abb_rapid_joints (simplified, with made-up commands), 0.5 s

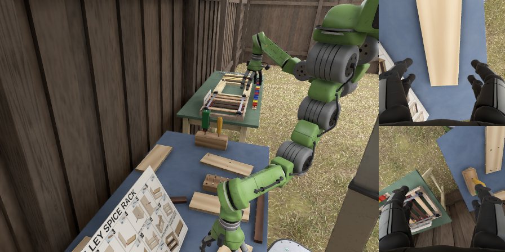R joints 5 17 73 27 120 149 23, 600 -240 365, 6 1 -100, -3 100 0, 126, tips 18 -74 147, 18 74 147, -18 74 147, -18 -74 147. L joints 85 -1 25 74 139 121 63, 123 598 85, 1 0 -100, -99 -15 -1, 116, tips 18 66 147, 18 -66 147, -18 -66 147, -18 66 147. Torso joints 835. Base. Camera -160 1064 790, 63 -65 -43, -71 -70 3
T_ROB_R: MoveAbsJ [5.1,16.5,72.7,27.0,120.0,148.7,22.8], v10, fine, tool0;
T_ROB_R: g_MoveTo 126.1;
T_ROB_R: Set_thumb [18.4,-73.9,146.7];
T_ROB_R: Set_index [18.4,73.7,146.7];
T_ROB_R: Set_middle [-18.4,73.7,146.7];
T_ROB_R: Set_ring [-18.4,-73.7,146.7];
T_ROB_L: MoveAbsJ [84.5,-1.4,24.9,74.1,139.4,120.8,62.6], v10, fine, tool0;
T_ROB_L: g_MoveTo 116.4;
T_ROB_L: Set_thumb [18.2,66.2,146.8];
T_ROB_L: Set_index [18.4,-66.1,146.6];
T_ROB_L: Set_middle [-18.4,-65.9,146.6];
T_ROB_L: Set_ring [-18.4,66.0,146.8];
Set_torso [834.7];
Set_base [0.0,0.0,0.0];

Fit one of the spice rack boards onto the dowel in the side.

T_ROB_R: Set_index [18.4,73.6,146.7];
T_ROB_R: Set_middle [-18.4,73.6,146.7];
T_ROB_R: Set_ring [-18.4,-73.6,146.7];
T_ROB_L: MoveAbsJ [84.4,-0.3,22.3,73.1,141.0,117.0,69.8], v40, fine, tool0;
T_ROB_L: g_MoveTo 116.6;
T_ROB_L: Set_thumb [18.3,65.7,146.6];
T_ROB_L: Set_index [18.4,-66.4,146.6];
T_ROB_L: Set_middle [-18.4,-66.1,146.5];
T_ROB_L: Set_ring [-18.4,66.1,146.8];
Set_base [0.1,-0.1,0.0];
